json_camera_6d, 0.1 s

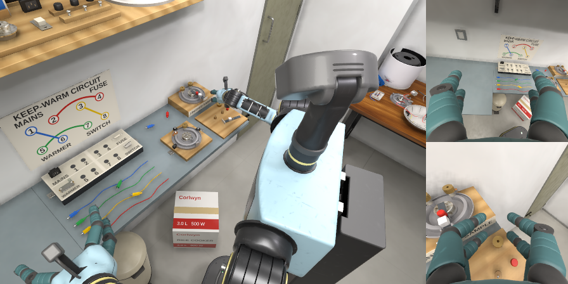R 33 -240 1414, -26 -25 93, 96 -15 23, 33, tips 19 -25 131, 19 24 131, -19 25 131, -19 -25 131. L -245 175 475, -66 -20 73, 67 -60 44, 112, tips 19 66 131, 19 -66 131, -19 -66 131, -19 66 131. Base. Camera 976, 8 -66 -75
{"right": {"position": [0.033, -0.240, 1.414], "rotation": [-0.086, -0.955, -0.284, 0.961, -0.155, 0.229], "gripper": 0.033, "thumb": [0.019, -0.025, 0.131], "index": [0.019, 0.024, 0.131], "middle": [-0.019, 0.025, 0.131], "ring": [-0.019, -0.025, 0.131]}, "left": {"position": [-0.245, 0.175, 0.475], "rotation": [-0.349, -0.774, -0.528, 0.668, -0.601, 0.439], "gripper": 0.112, "thumb": [0.019, 0.066, 0.131], "index": [0.019, -0.066, 0.131], "middle": [-0.019, -0.066, 0.131], "ring": [-0.019, 0.066, 0.131]}, "base": [0.000, 0.000, 0.000]}

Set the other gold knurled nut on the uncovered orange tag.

{"right": {"position": [0.034, -0.229, 1.428], "rotation": [-0.088, -0.955, -0.285, 0.959, -0.158, 0.234], "gripper": 0.033, "thumb": [0.019, -0.025, 0.131], "index": [0.019, 0.024, 0.130], "middle": [-0.019, 0.025, 0.131], "ring": [-0.019, -0.025, 0.131]}, "left": {"position": [-0.246, 0.175, 0.475], "rotation": [-0.349, -0.774, -0.529, 0.667, -0.601, 0.440], "gripper": 0.112, "thumb": [0.019, 0.066, 0.131], "index": [0.019, -0.066, 0.131], "middle": [-0.019, -0.066, 0.131], "ring": [-0.019, 0.066, 0.131]}, "base": [0.000, 0.000, 0.000]}
